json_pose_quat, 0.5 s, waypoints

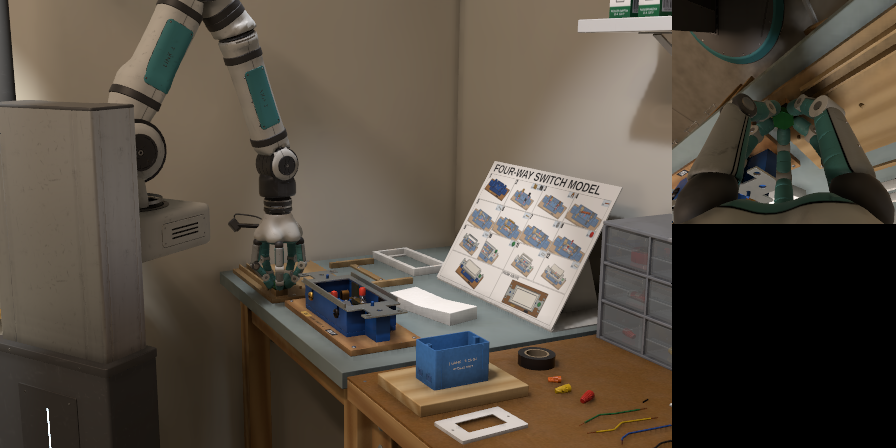R 361 -125 29, 0 0 -100, 81 -59 0, 23, tips 0 -20 146, 19 -6 147, 12 15 146, -11 15 147, -19 -6 146. Base. Camera -1103 -1153 521, 84 51 -20, 52 -86 -1
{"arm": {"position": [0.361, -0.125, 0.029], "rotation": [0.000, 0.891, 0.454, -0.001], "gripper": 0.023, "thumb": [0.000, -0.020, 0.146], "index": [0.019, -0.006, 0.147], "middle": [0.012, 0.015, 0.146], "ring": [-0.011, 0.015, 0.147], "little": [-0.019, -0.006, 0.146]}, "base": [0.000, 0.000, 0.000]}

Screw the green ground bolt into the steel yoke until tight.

{"arm": {"position": [0.361, -0.128, 0.052], "rotation": [0.000, 0.888, 0.460, -0.001], "gripper": 0.006, "thumb": [0.000, -0.009, 0.141], "index": [0.003, -0.001, 0.137], "middle": [0.000, 0.000, 0.137], "ring": [0.000, 0.000, 0.137], "little": [-0.002, 0.000, 0.137]}}
